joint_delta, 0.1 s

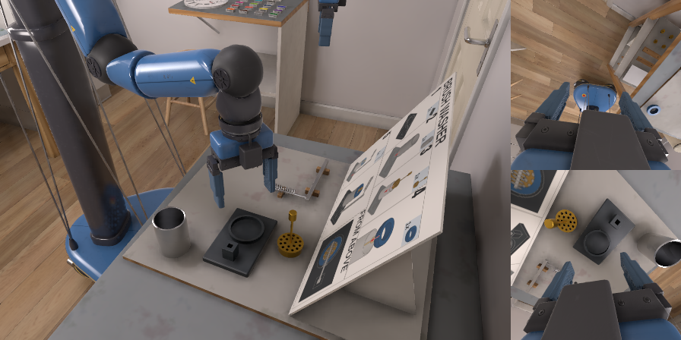R joints 31 19 89 -2 -104 28, 488 -465 106, 4 -6 -100, -86 -52 0, 88. L joints -13 39 73 0 -112 13, 632 87 202, 0 0 -100, 0 -100 0, 94. Torso joints 775. Base. Camera 567 -976 567, -9 78 -62, 99 11 0

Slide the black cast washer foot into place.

R516525420510529622500 L500500499500500500500 B500500500
